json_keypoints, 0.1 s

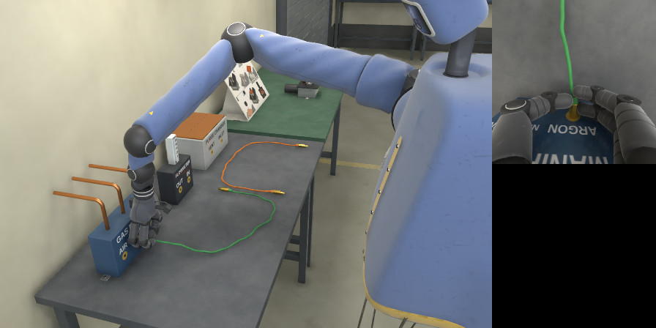R 826 -75 44, 7 0 -100, 0 100 0, 2, tips 0 -13 157, 15 7 160, -15 16 160. Base. Camera 181 858 900, 28 -83 -48, -95 -30 -3
{"arm": {"points": [817.7, -74.6, 163.6, 825.6, -86.0, 43.9, 825.6, -64.2, 43.8], "thumb": [0.0, -12.9, 157.1], "index": [15.2, 7.1, 159.9], "middle": [-15.2, 15.6, 160.0]}, "base": [0.0, 0.0, 0.000]}

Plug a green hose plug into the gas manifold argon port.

{"arm": {"points": [826.5, -75.5, 165.3, 834.5, -86.0, 45.6, 834.5, -66.0, 45.6], "thumb": [0.0, 2.6, 147.9], "index": [15.2, -6.7, 150.7], "middle": [-15.2, -0.6, 151.4]}, "base": [0.2, 0.2, 0.000]}
